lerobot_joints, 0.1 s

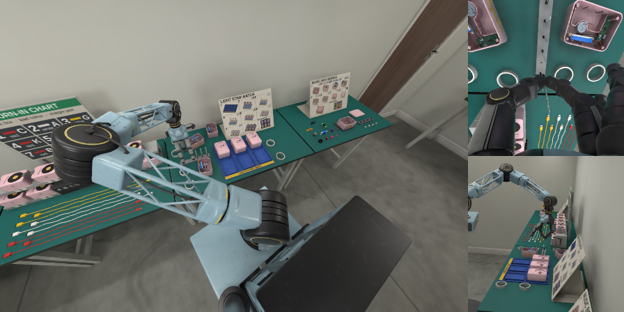R joints -49 64 -68 103 64 70 148, 696 61 945, -10 3 -99, -98 17 10, 0, tips 0 -13 175, 30 103 172, 0 6 178, -30 103 173. Torso joints 556. Camera 1 162 1699, 50 -34 -80, -57 -82 0
{"j1.pos": -48.8, "j2.pos": 63.5, "j3.pos": -67.7, "j4.pos": 103.0, "j5.pos": 63.7, "j6.pos": 69.6, "j7.pos": 147.6, "grip.pos": 0, "thumb_x.pos": 0.0, "thumb_y.pos": -12.9, "thumb_z.pos": 175.0, "index_x.pos": 30.3, "index_y.pos": 103.5, "index_z.pos": 172.3, "middle_x.pos": 0.0, "middle_y.pos": 6.4, "middle_z.pos": 177.5, "ring_x.pos": -30.3, "ring_y.pos": 103.0, "ring_z.pos": 172.5, "t1.pos": 555.5}

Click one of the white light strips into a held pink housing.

{"j1.pos": -47.9, "j2.pos": 61.6, "j3.pos": -68.0, "j4.pos": 103.6, "j5.pos": 61.2, "j6.pos": 69.2, "j7.pos": 140.7, "grip.pos": 0, "thumb_x.pos": 0.0, "thumb_y.pos": -4.2, "thumb_z.pos": 171.4, "index_x.pos": 30.3, "index_y.pos": 97.5, "index_z.pos": 175.3, "middle_x.pos": 0.0, "middle_y.pos": -7.4, "middle_z.pos": 171.1, "ring_x.pos": -30.3, "ring_y.pos": 97.0, "ring_z.pos": 175.5, "t1.pos": 555.5}
